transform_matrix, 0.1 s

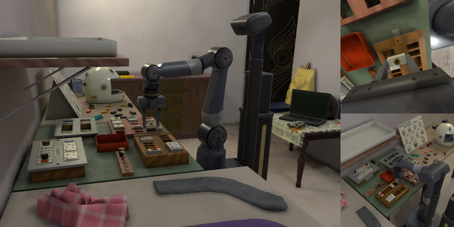R 367 52 85, 0 -1 -100, -100 -3 0, 47. Base. Camera 614 1330 462, -24 -94 -25, -97 25 1
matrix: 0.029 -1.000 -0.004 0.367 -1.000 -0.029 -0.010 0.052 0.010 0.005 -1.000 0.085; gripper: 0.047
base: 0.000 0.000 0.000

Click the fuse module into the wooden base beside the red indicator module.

matrix: 0.029 -1.000 -0.004 0.375 -1.000 -0.029 -0.002 0.106 0.002 0.004 -1.000 0.087; gripper: 0.038
